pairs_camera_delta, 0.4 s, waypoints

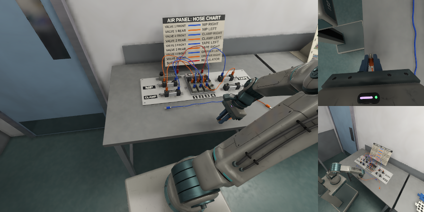R 317 72 729, -36 65 67, -18 -75 64, 13. Base. Camera 657, 0 -64 -77

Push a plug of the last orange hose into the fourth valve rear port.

position x=-1 y=+26 z=+27 rotation rx=-0.1 ry=+0.3 rz=+1.7 grip=-13 | base forward=+0 left=+0 turn_left=+0.0
